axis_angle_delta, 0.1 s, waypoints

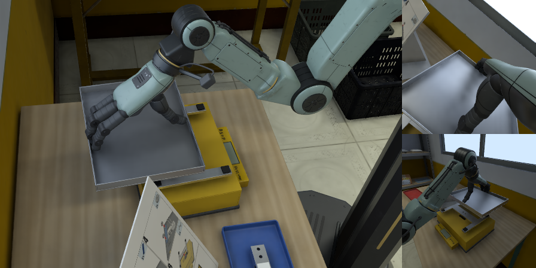R 503 334 164, -6 5 -100, 72 69 -1, 115, tips 16 -38 130, 27 156 126, 5 154 128, -16 152 125. Base. Camera 207 970 951, 17 -65 -74, -94 -33 8

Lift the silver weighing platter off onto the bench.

position: 4.6 5.6 -1.2; rotation: 0.11 -0.27 0.96 2.2; thumb: 1.1 -2.7 -3.0; index: 0.0 0.0 -0.1; middle: 0.0 0.8 -0.5; ring: -0.5 2.4 -2.1
base: 0.0 0.0 0.0
